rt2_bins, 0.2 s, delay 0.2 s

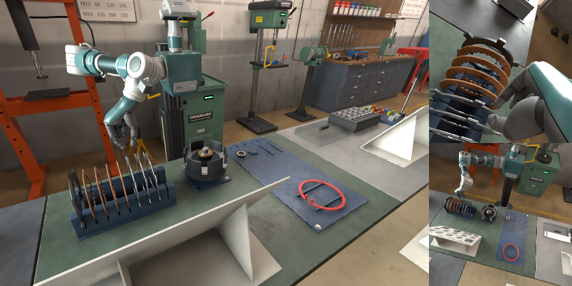R 569 -371 212, 7 10 -99, -12 -99 -11, 3, tips 15 34 125, 16 60 125, 6 43 74, -9 40 66, -21 40 59. Base. Camera 1167 -427 524, -75 45 -49, 50 86 2

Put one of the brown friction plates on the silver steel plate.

0 130 124 128 126 130 130 245 128 128 128 128 128 128 128 128 128 128 128 128 128 128 128 128 128 128
